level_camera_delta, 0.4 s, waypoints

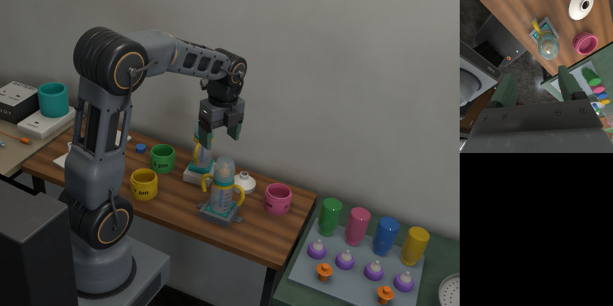R 41 711 1072, 0 100 1, 81 0 59, 72. Base. Camera 980, 5 58 82, 100 -9 0

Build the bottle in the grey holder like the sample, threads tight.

R490493489500500500500 B500500500
